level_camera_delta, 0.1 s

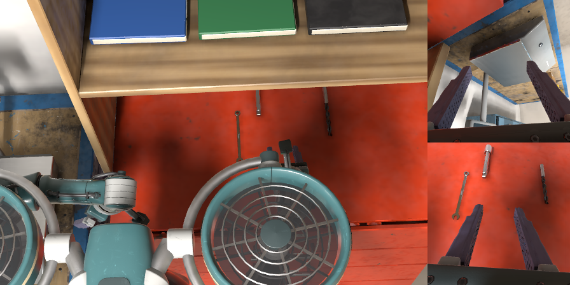R 92 1301 675, -2 62 79, 100 0 3, 45. L -332 1312 559, -47 85 26, -41 5 -91, 80. Camera 1409, -4 88 47, 100 5 0

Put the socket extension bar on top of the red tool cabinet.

R500501500500500500500 L500514500
